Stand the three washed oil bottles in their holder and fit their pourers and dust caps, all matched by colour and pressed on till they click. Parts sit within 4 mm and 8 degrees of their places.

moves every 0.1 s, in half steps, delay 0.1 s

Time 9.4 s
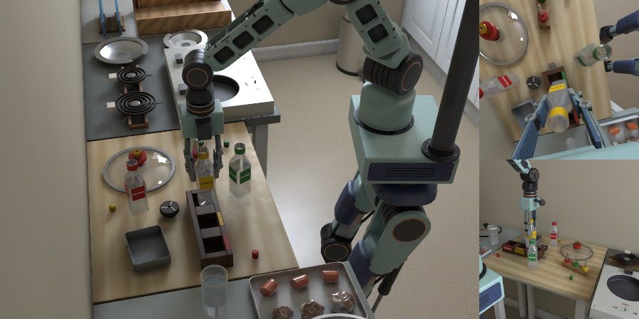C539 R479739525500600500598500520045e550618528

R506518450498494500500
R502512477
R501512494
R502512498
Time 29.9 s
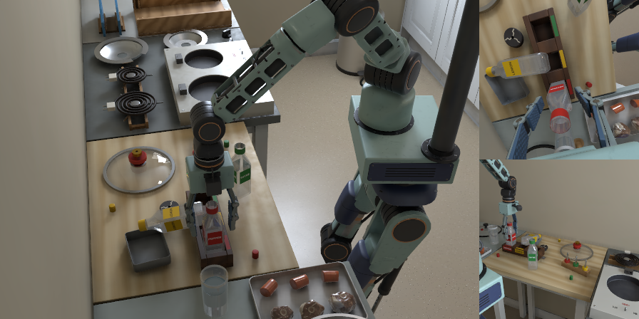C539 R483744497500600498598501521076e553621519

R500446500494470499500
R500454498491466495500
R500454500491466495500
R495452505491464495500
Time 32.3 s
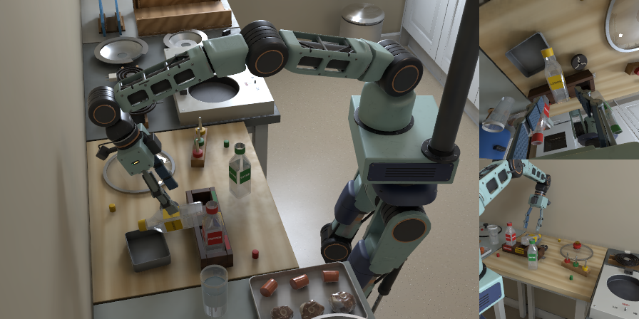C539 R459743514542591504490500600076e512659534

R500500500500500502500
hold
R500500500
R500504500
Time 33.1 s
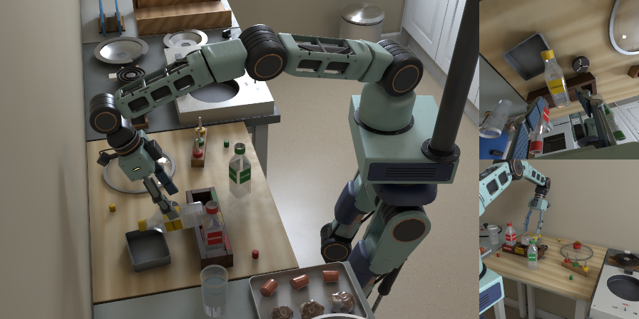C539 R458749514542591504490500599076e511663534

R500546500
R500542500500498500500
R500528500
R500514498500500500500
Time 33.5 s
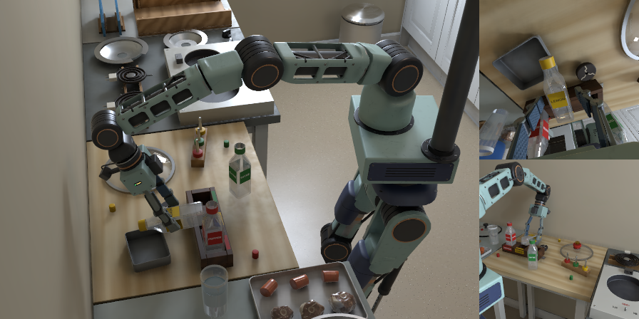C539 R458759514542591505489500599076e509668533

hold
hold
hold
R500500500500500500460
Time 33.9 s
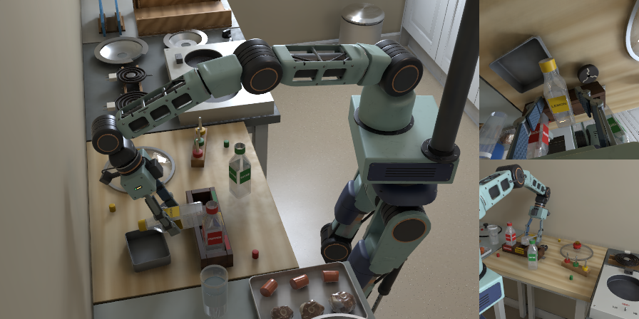C539 R458760514542591504489500599076e509668533

R500500500500500500460
R500500500500500500460
R500500500500500500460
R500500500500500500460
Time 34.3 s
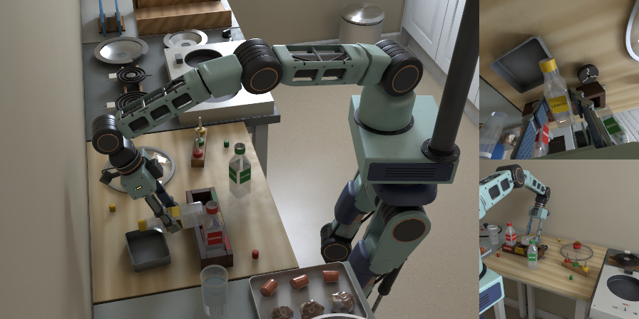C539 R458760514542591504489500599044e509668533

R500500500500500500460
R500500500500500500490
R500500500500500500490
R500498500500500500490
R500494500
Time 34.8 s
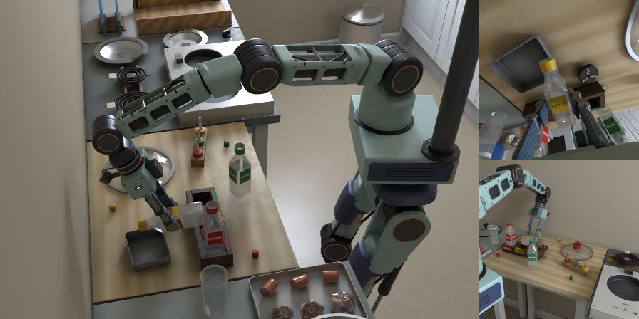C539 R458760514542591504489500599043e509668533

R500484500
R500466502
R500454502
R502460500
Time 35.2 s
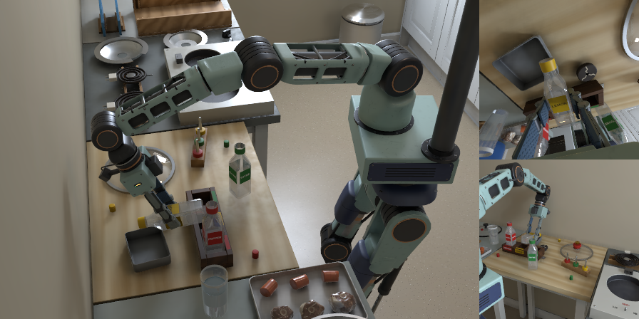C539 R458755514542591504489500599043e510664533

R502478500
R504486501
R504486501500498502500
R506488501498488512500e528446483
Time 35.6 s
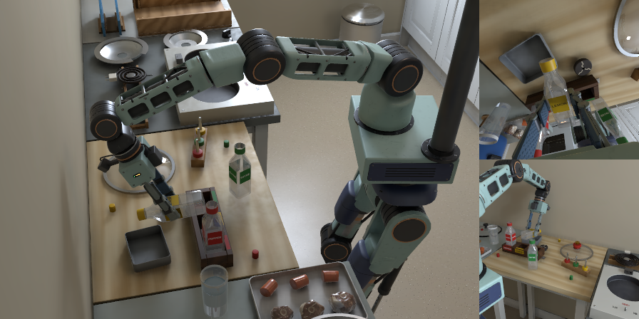C539 R459750514542591504489500599043e511661533

R508488501498478523500
R509486503496476527500
R507488505494476525500
R507490505492474526500
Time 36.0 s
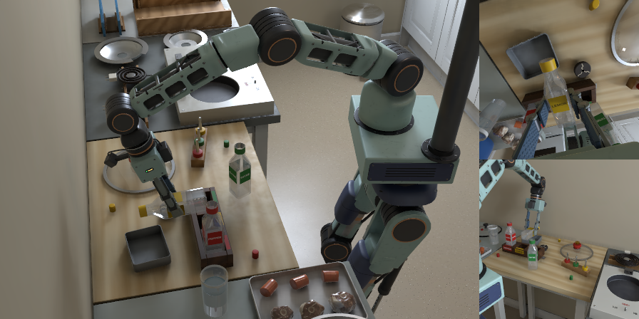C539 R460747515525597507474500597043e522642531

R509490503492474526500
R511488502492476524500
R511488502489476522500
R509490503487474522500
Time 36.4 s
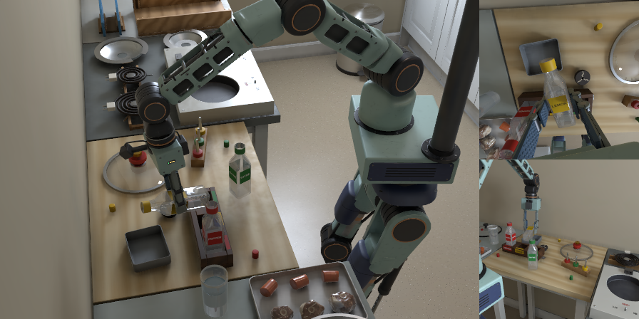C539 R462746515505600503455500590043e532628534

R509490503485476523500
R509490503485476523500
R511488502485476521500
R511488502483476519500
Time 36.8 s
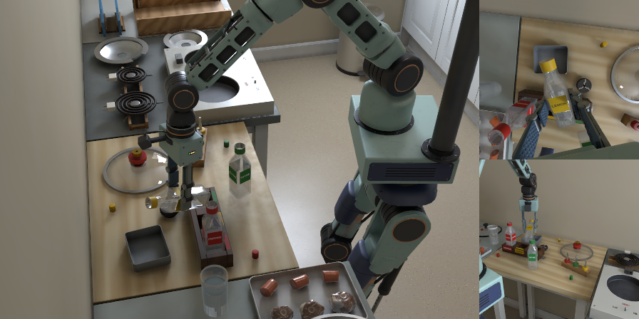C539 R464744516488599491439500579043e539618542

R509490505483474519500
R509492505481474517500
R511492502481474517500
R511490504479474518500
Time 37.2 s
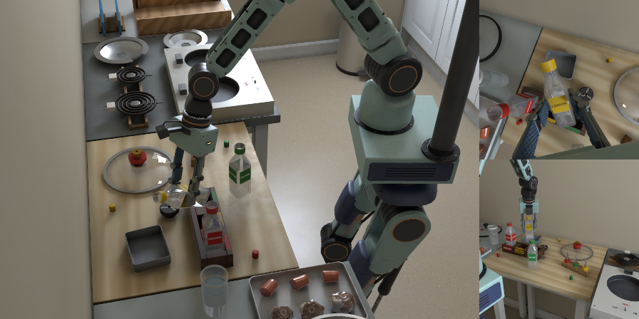C539 R467742516478594474425500566043e541614557

R513490504478474516500
R511490504478474514500
R511492502476474512500
R511492502476474512500
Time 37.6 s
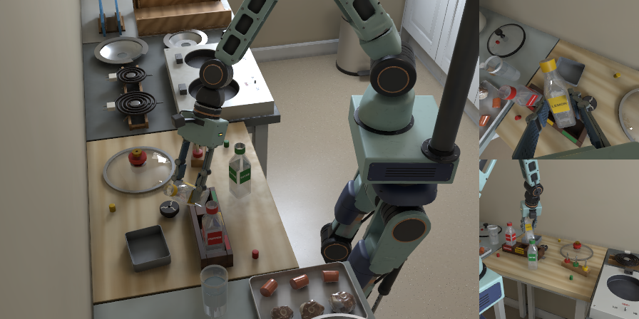C539 R470741517474586455413500550043e539616580

R511490504476474512500
R512492502473474510500
R513492504473474508500
R511494504473474508500
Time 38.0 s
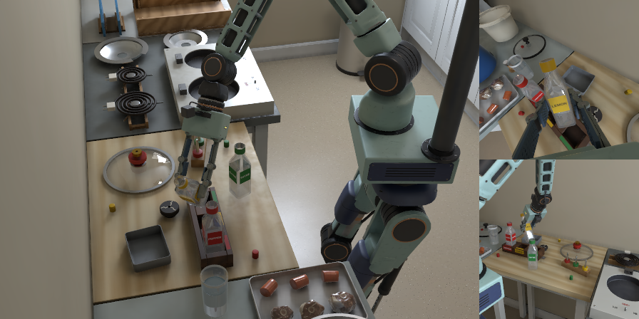C539 R472739517478573435405500532043e537628604

R513496504473474506500
R515498504472476504500
R513498504472476504500
R513502504474474504500
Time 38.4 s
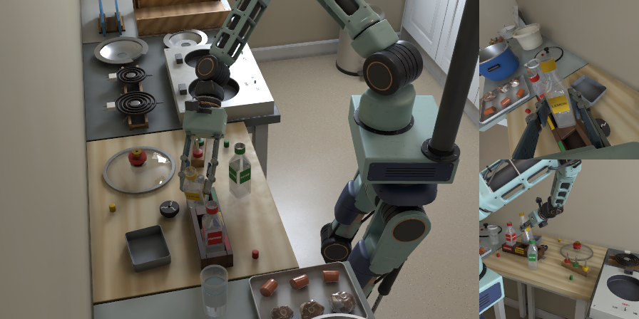C539 R475739518490557419401500513043e535644620

R513506504474474502500
R511508502473476498500
R508510501473476498500
R504510499473474498500
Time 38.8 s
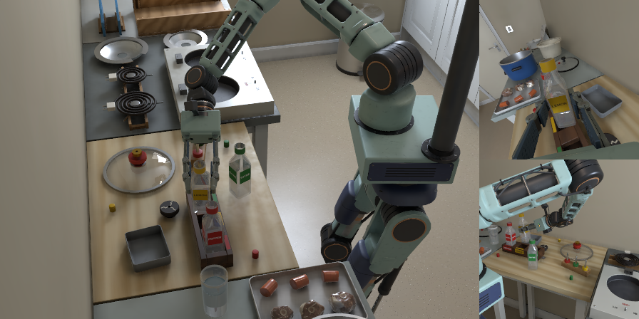C539 R478740518506540408400500493043e529662625

R502510500475478498500
R502510500486488498500
R502506502496496499500
R502502500
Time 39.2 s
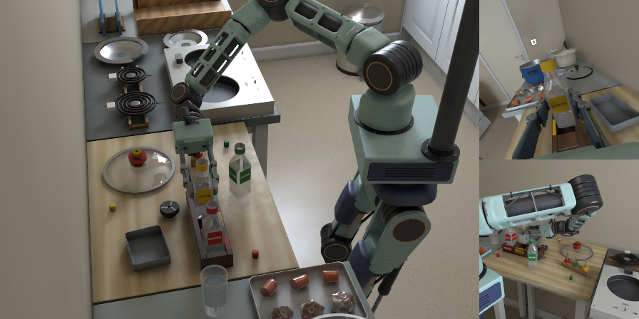C539 R479743518519526405402500480043e525673624

hold
hold
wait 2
R504502497
R505506495500498500500
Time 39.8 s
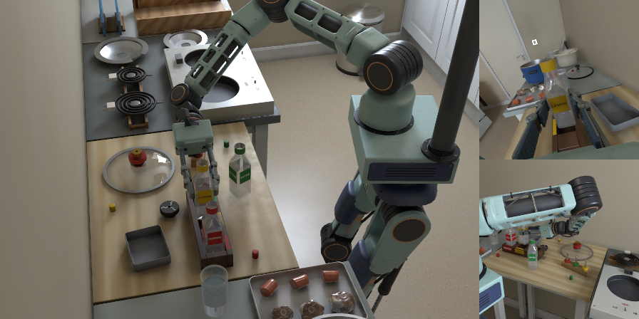C539 R479743518520526406402500480043e525673624

R507508495
R507506495500498500500
R506506497500498500500
R504508497
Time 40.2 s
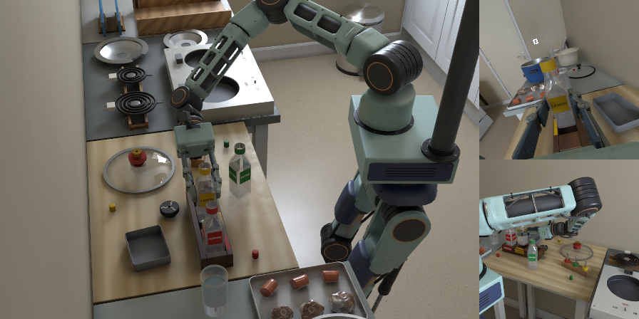C539 R480744517521526406402500478043e524674623

R500510500
R500510500
R500510500
R500510500
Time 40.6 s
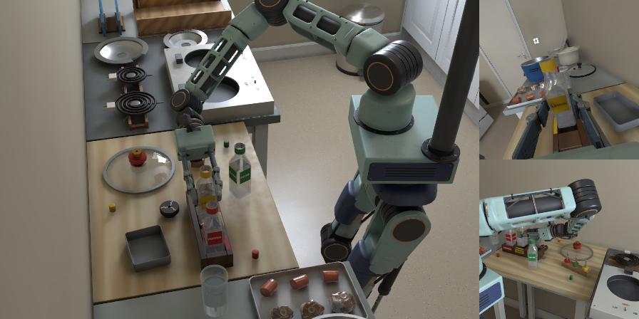C539 R481747517521526406402500478043e523676623

R500510500
R500510500
R500510500
R500512500
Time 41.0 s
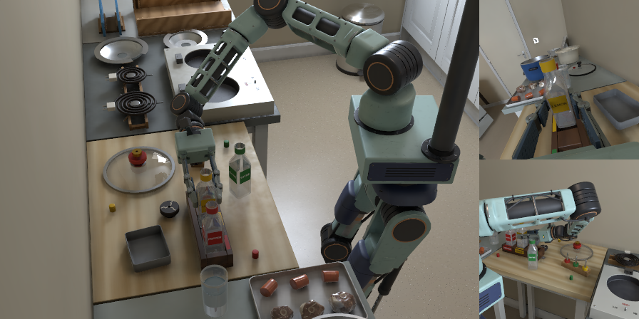C539 R480749517521526406402500478043e523677623

R500512498
R500510500
R502510500
R500510500
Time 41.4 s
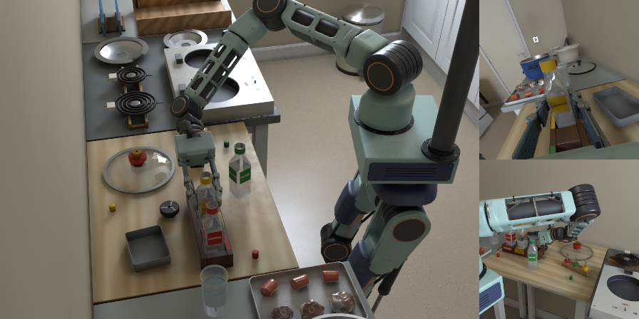C539 R480752517522527406403500478043e523679623

R500510500
R500510500
R500510500
R500510500
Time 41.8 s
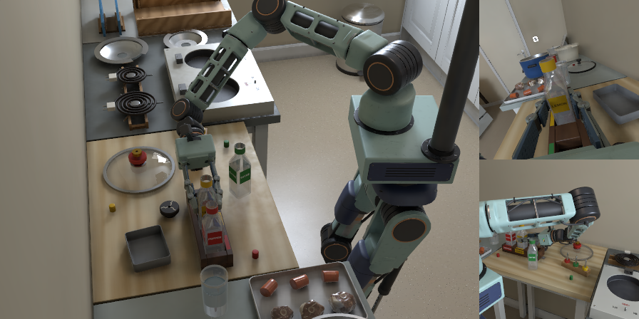C539 R481754517522526406403500478043e522681622

R500510500
R500508500
R500500500
hold
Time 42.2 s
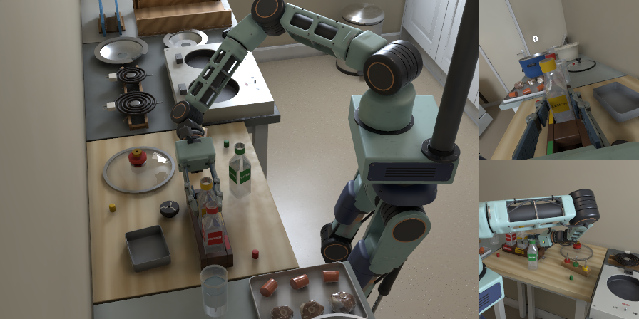C539 R481755517522526406403500478043e522682622

hold
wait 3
R500500500500500500533
hold
hold
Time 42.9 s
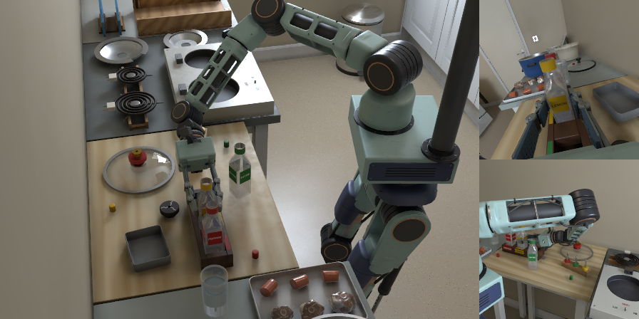C539 R481755517522526406403500478053e522682622

hold
hold
hold
hold
R500494500
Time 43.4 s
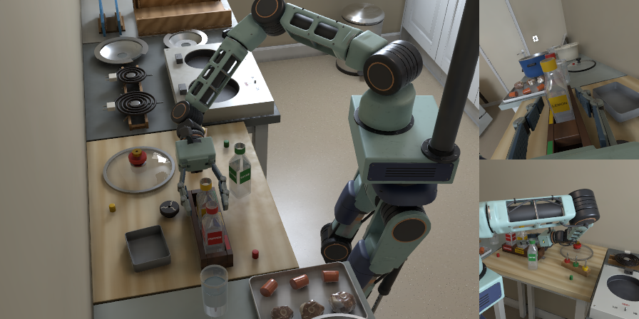C539 R481755517522526406403500478076e522682622

R500486500
R500458500
R502426500
R502406500
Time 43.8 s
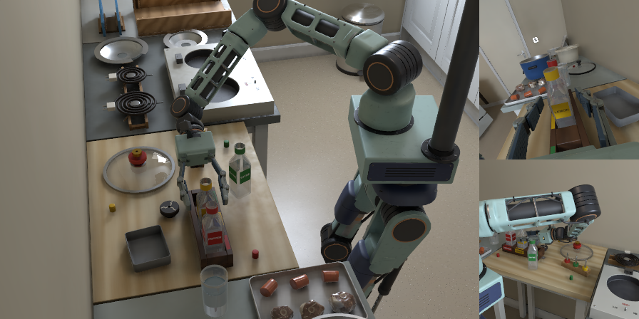C539 R480746517521526406402500478076e524675623

R502402500
R502420502
R502448502
R503464504506506501500
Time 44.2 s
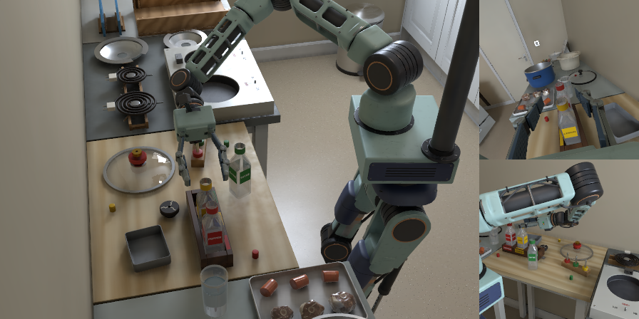C539 R481729517521527406402500478076e528663624

R505470507519518503500
R508474511525524504500
R510478515527524504500
R509482521529526501500
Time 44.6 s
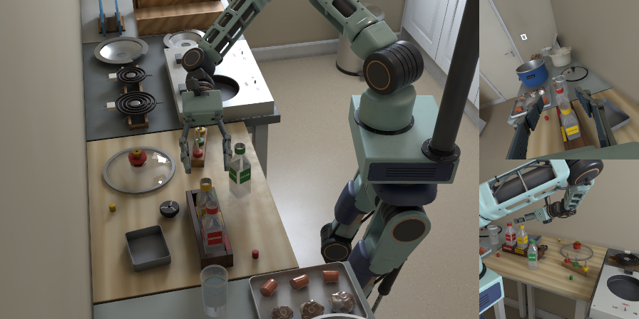C539 R482723520505543410400500494076e540644624

R514486524528526499500
R516492526528524498500
R514496526528524496500
R515498528528524496500
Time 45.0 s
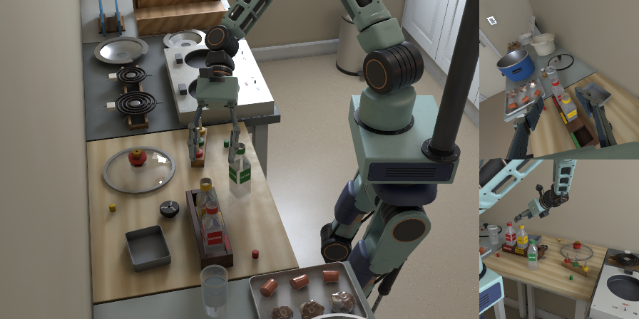C539 R485721526489562422401500514076e553624615

R517500528528524496500
R517504528527526494500
R517506528527526490500
R517506528527524490500
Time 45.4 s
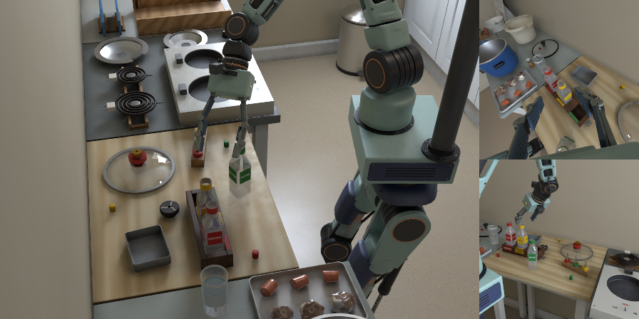C539 R489721532478577440406500534076e565609599

R517506530526524488500
R517508528526524486500
R517508530526524486500
R517508528524526486500
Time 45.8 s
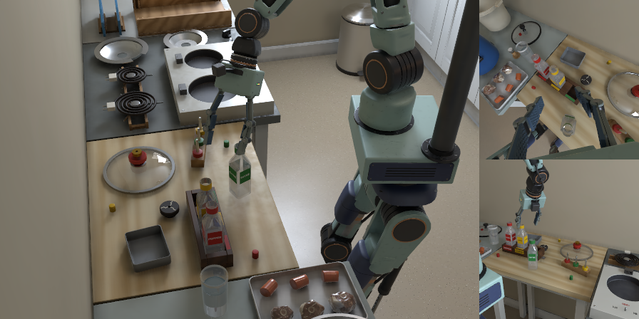C539 R492722539477589460414500551076e573601579

R519508529524526484500
R519508529523524482500
R517510530523526480500
R517510530521526480500
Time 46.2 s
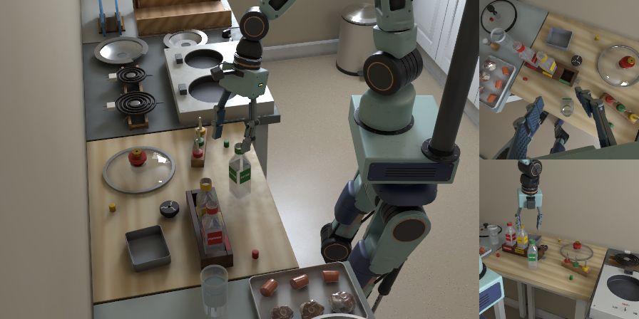C539 R496724545483597481425500567076e575600571

R517510528521526480500
R517512528521526478500
R514514526519526477500
R511514520512520484500
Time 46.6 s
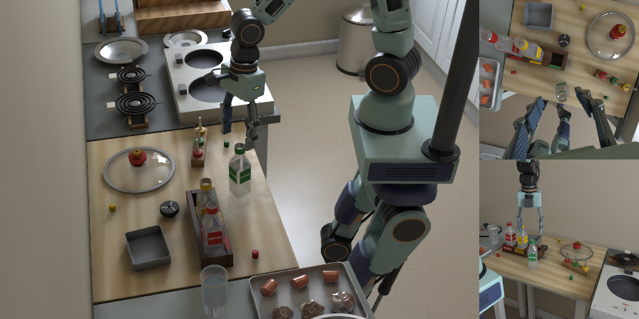C539 R500726551497600497440500580076e568602572

R508512509505508493500
R504506501
hold
hold
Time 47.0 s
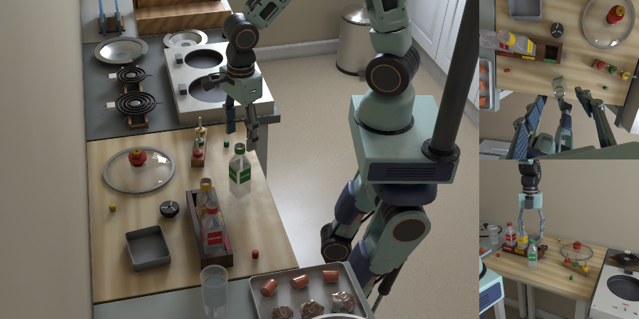C539 R500728552500600500443500582076e566602573

R500526500500496500500
R500552500500494500500
R500564500500496500500
R500562500
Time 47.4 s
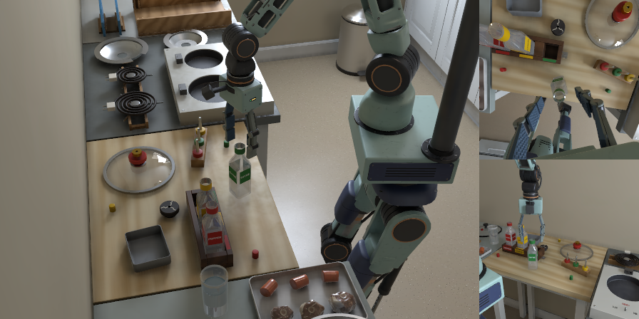C539 R500737552500600500440500580076e559605575

R500560500
R500562500
R500562500
R500558500
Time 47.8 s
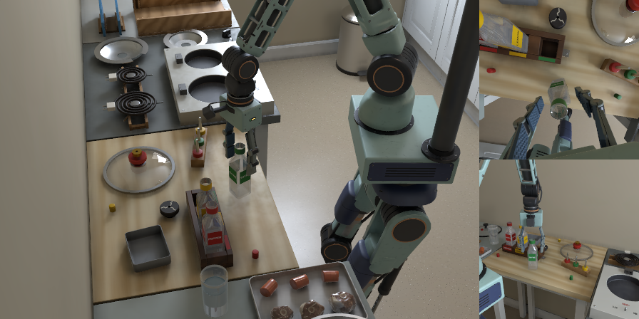C539 R500751552500600500440500580076e547611576

R500538500
R500516500
hold
R500500500
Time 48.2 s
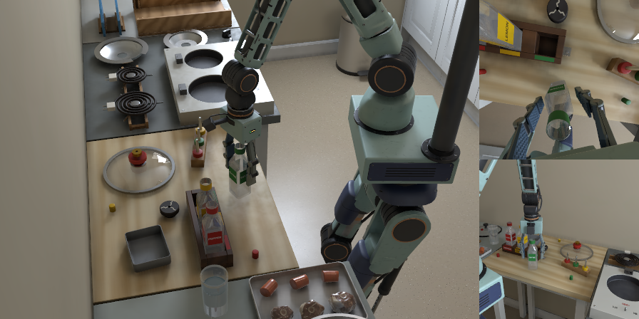C539 R500757552500600500440500580076e543613576

R500500500
hold
R500500500500500500460
R500500500500500500460
R500500500500500500460
R500500500500500500460
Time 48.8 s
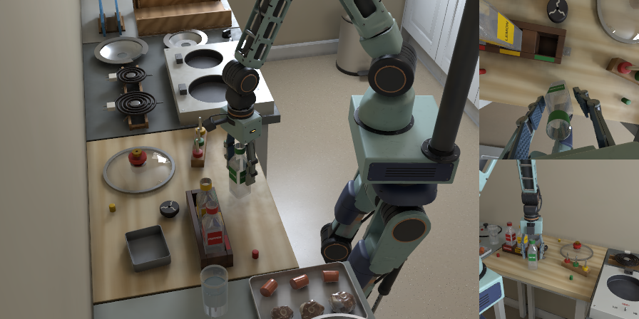C539 R501757552500600500440500580056e543613576

R500500500500500500460
R500500500500500500490
R500496500500500500490
R500482498500500500490
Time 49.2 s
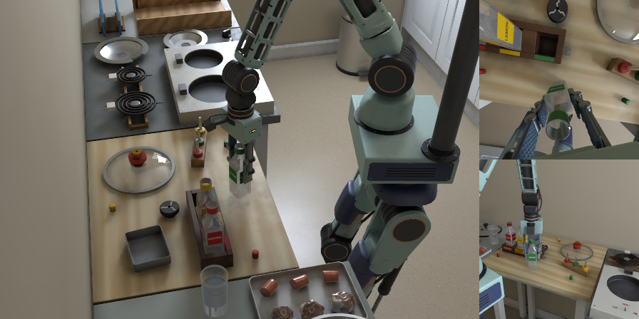C539 R501757552500600500440500580045e543613576

R498466498500498500500
R493460497500484500500
R489460494500470500500
R484464490500464500500
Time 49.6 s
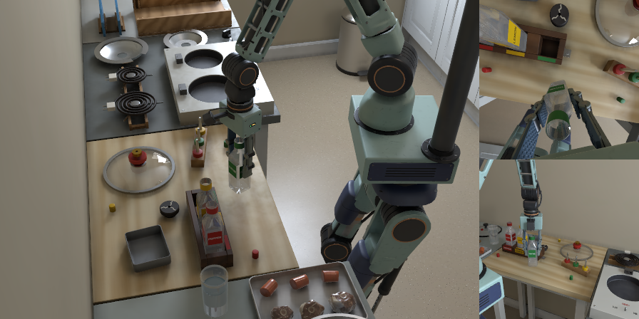C539 R500750552500600500434500575045e548610577

R482468487500462500500
R477472483500462500500
R473478482500462500500
R471484480500462500500
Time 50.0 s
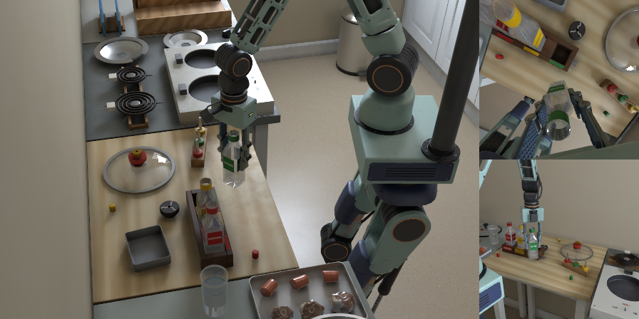C539 R495743549500600500415500553045e548610579

R468488479498464502500
R468492479498464502500
R468494477500464500500e470522513
R466498477500464500500
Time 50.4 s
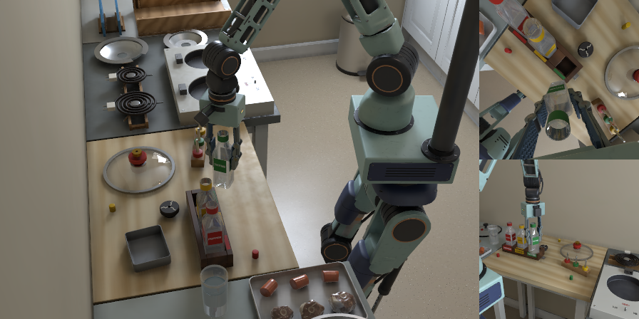C539 R488741544500600500404500527045e543614581

R466500479500462502500
R468500477498462502500
R468500477498464500500
R468504479500464500500
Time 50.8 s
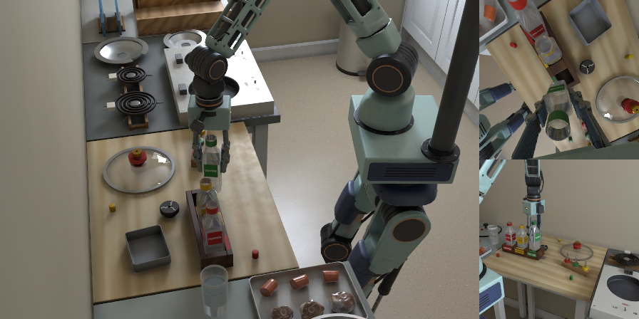C539 R481741539500600500400500499045e536619582

R471508480500466502500
R482508487500478502500
R491506493
R498504498
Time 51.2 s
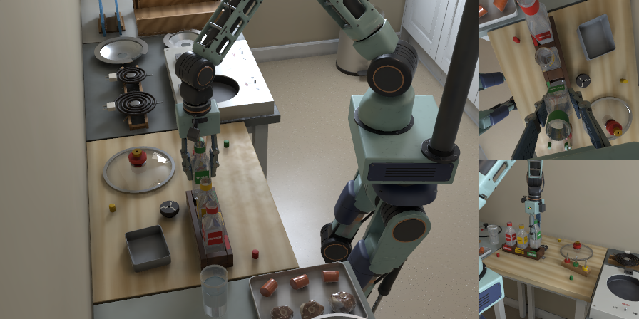C539 R475743536500600500402500479045e532623582

R498502500
hold
hold
hold
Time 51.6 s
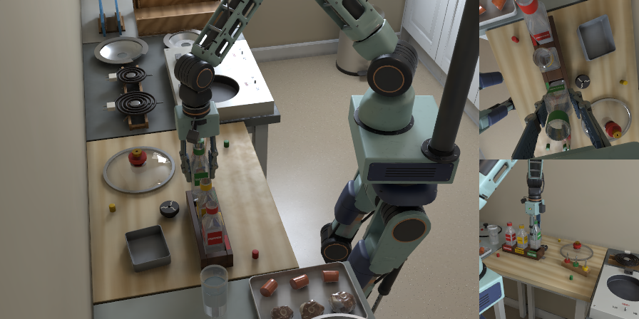C539 R475743536500600500402500479045e531623582

R500498502500498498500
R503500504
R503504504500498498500
R502508502
R500510500
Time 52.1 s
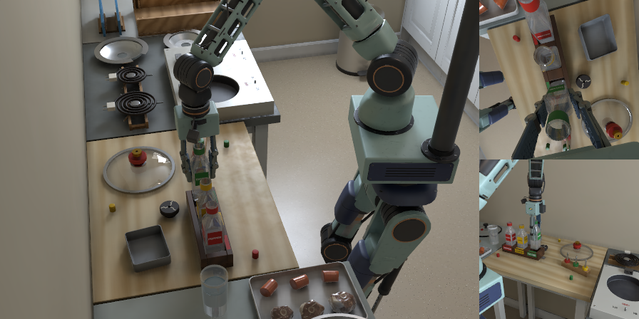C539 R475744536501600500403501477045e531624583

R500510500
R500508500
R500508500
R500510500
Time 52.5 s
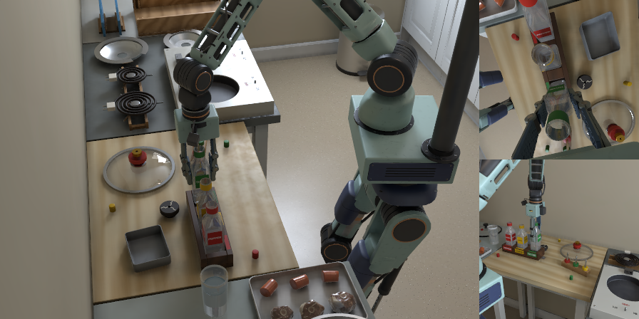C539 R475746536501600500403501478045e530625582

R500510500
R500510502
R500510502
R500510502
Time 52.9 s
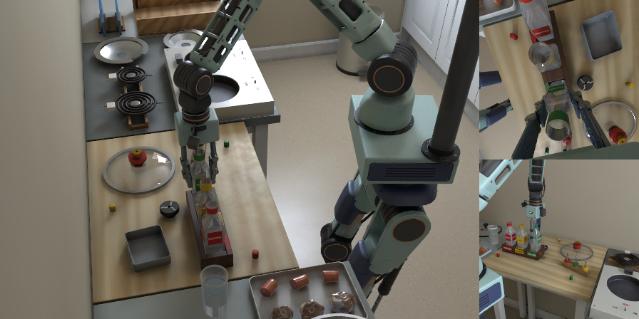C539 R475749536501600500403501477045e528626582

R500510500
R500510500
R500508500
R500508502
